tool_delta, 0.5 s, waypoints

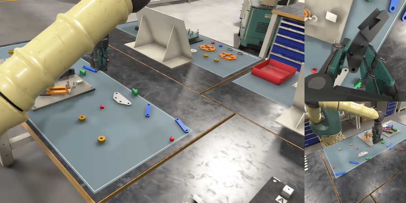R -196 540 1123, 1 100 0, 66 -1 75, 32. Base. Camera 648, 5 54 84, 100 -9 0

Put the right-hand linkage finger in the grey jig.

R519414498501499589490 B500500500
